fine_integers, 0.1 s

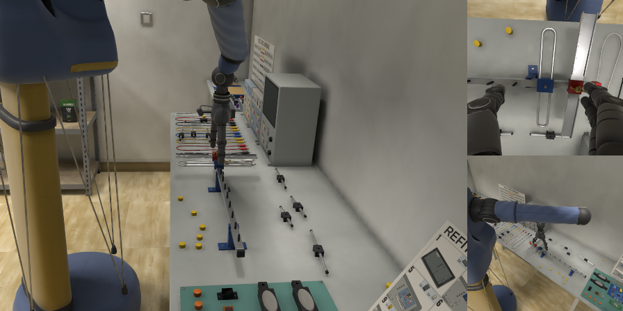R 347 -538 140, -1 -1 -100, 58 82 -1, 149, tips 0 -88 178, 15 83 180, -15 83 180. Base. Camera -588 -1599 676, 64 67 -37, 74 -67 6
34688,-53773,13975,-9500,-29847,187,14895,0,-8821,17790,1517,8309,17976,-1517,8339,18028,0,0,0

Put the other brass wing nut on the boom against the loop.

34677,-53769,13981,-9499,-29845,187,15230,0,-9322,17659,1517,9021,17823,-1517,9104,17839,-4,-18,0
